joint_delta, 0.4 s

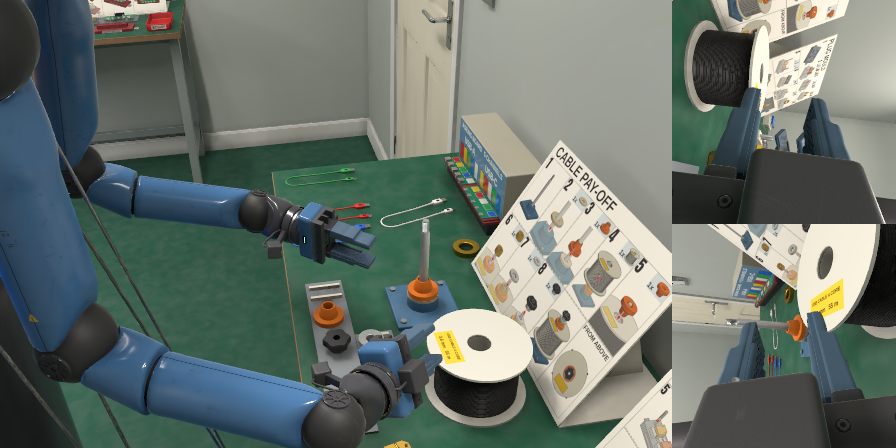R joints 22 -5 89 79 -67 -26, 525 -178 966, 68 70 -22, 16 -43 -89, 35. L joints -3 -17 93 101 -35 -24, 486 72 959, 80 -60 -10, 0 -16 99, 35. Torso joints 787. Base. Camera 325 -858 1630, 10 83 -54, 99 -14 -4

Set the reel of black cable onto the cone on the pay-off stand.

R546579377567423536500 L435550450580553464500 B500500500
